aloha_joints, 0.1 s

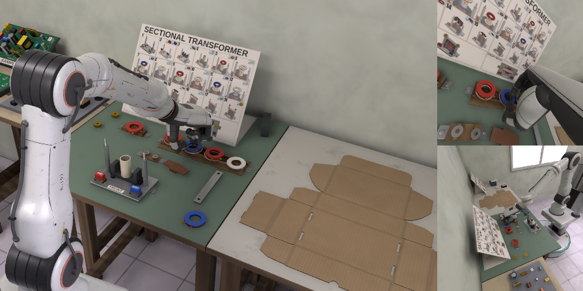R joints 0 9 117 -60 25 65, 664 -55 32, 10 -5 -99, 89 -44 11, 5, tips 24 48 154, 25 86 157, 9 63 102, -14 57 92, -30 57 82. Torso joints 357. Base. Camera -444 -493 899, 77 24 -58, 33 -94 5
[0.007, 0.164, 2.043, -1.055, 0.440, 1.132, 0.04, 0.024, 0.048, 0.154, 0.025, 0.086, 0.157, 0.009, 0.063, 0.102, -0.014, 0.057, 0.092, -0.030, 0.057, 0.082, 0.357, 0.000, 0.000, 0.000]

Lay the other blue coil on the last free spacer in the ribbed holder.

[0.008, 0.160, 2.039, -1.037, 0.446, 1.108, 0.04, 0.024, 0.048, 0.154, 0.025, 0.086, 0.157, 0.009, 0.063, 0.104, -0.014, 0.057, 0.093, -0.030, 0.056, 0.084, 0.357, 0.000, 0.000, 0.000]
